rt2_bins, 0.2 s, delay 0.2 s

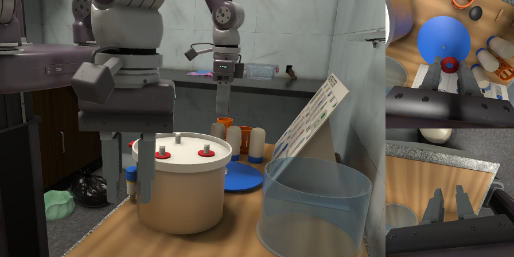R 470 -388 203, 0 -1 -100, -94 -33 0, 26. L 465 128 199, 0 1 -100, -12 99 1, 32. Base. Camera 636 -704 375, -28 92 -27, 95 30 4

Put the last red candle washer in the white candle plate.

0 128 128 128 128 128 128 186 116 93 136 128 128 128 191 128 128 128
